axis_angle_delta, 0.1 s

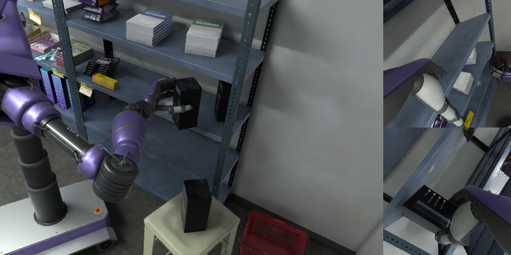R 773 -298 223, 98 -20 -7, 20 98 0, 105, tips 27 16 218, 37 146 220, 7 147 219, -22 146 213, -48 144 191. L 545 135 774, 0 0 -100, -100 0 0, 168, tips 26 19 216, 37 -182 218, 7 -183 219, -22 -184 213, -49 -181 180. Camera 104 -1446 1141, 42 65 -64, 87 -48 8

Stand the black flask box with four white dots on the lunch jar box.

right position: -0.3 -5.3 0.5; rotation: -0.02 -0.05 -1.00 8.5; gripper: 9.0; thumb: -0.3 1.9 -0.1; index: 0.0 -1.0 0.0; middle: 0.0 -0.6 -0.1; ring: 0.0 -0.2 0.0; little: 0.0 0.0 0.0
left position: 0.0 0.0 0.0; rotation: -0.13 -0.99 0.01 0.1
